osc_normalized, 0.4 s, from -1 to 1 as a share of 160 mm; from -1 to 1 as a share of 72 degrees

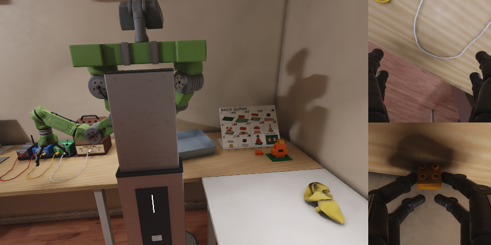R 670 169 34, 59 19 -79, -30 95 0, 28, tips 19 -22 147, 18 22 147, -18 15 145, -18 -15 145. L 155 569 135, 0 0 -100, 51 -86 0, 126, tips 18 74 147, 18 -74 147, -18 -74 147, -18 74 147. Base. Camera -912 -102 673, 94 -6 -33, -8 -100 -4

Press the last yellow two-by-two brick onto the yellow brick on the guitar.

[-0.006, 0.001, 0.123, 0.000, 0.000, 0.000, 0.79, 0.000, -0.008, -0.002, 0.000, 0.022, 0.007, 0.000, 0.013, 0.003, 0.000, -0.013, 0.000, 0.000, 0.000, 0.000, 0.000, 0.000, 0.000, -1.00, 0.000, 0.000, 0.000, 0.000, 0.000, 0.000, 0.000, 0.000, 0.000, 0.000, 0.000, 0.000, 0.000, 0.000, 0.000]
